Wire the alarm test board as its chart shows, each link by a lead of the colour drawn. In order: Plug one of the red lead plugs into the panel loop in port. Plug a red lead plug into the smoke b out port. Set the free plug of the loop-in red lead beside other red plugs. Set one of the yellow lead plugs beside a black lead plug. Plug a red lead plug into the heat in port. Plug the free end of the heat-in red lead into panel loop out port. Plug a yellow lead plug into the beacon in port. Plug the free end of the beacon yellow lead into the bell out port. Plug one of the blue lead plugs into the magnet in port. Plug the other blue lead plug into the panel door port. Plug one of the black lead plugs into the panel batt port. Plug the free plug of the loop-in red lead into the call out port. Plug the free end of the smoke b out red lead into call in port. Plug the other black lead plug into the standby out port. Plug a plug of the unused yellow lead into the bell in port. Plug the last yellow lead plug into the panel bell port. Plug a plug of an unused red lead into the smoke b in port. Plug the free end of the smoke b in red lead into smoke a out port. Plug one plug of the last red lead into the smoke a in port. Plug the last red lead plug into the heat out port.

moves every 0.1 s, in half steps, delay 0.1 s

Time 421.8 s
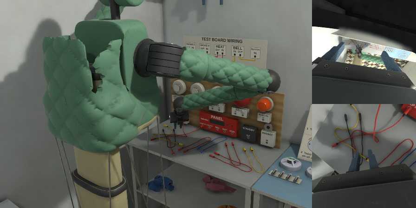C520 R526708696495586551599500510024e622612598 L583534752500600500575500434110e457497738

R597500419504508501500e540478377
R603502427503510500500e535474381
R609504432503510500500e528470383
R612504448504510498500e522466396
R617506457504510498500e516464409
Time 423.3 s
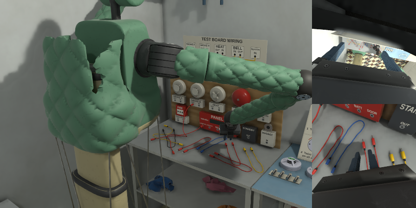C520 R591718673503582557600501494024e632600547 L583534752500600500575500434110e457497738

hold
hold
hold
hold
R494498500
R493498502
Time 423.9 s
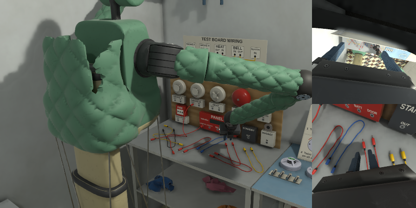C520 R591718673503582557600500494024e632600547 L584534752499600500575500434110e457497738

hold
hold
hold
R498514512
R499532526
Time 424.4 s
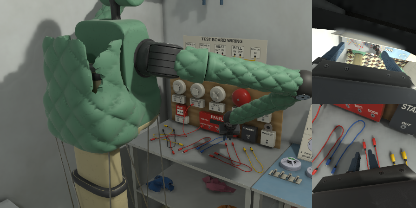C520 R591718673503582557600500494024e632601547 L583534752500600500575500434110e457497738

R500548537
R502552541e491536563
R502544535e491532558
R498532524e493524546
R497518513e494516532
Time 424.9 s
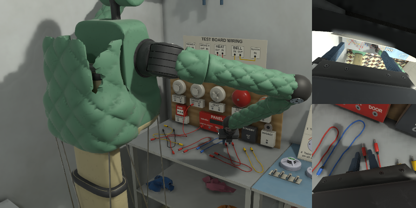C520 R592731682503582557600501494024e630609559 L584534752499600500575500434110e457497738

R499506504e496508523
R497498500e497504519
R496498499e499504517
Re499502520
hold
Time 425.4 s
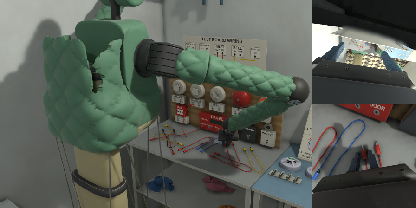C520 R592732683503582557600500494024e630610559 L583534751500600500575500434110e457497738

R497498500
R497498500501500498476
hold
hold
hold
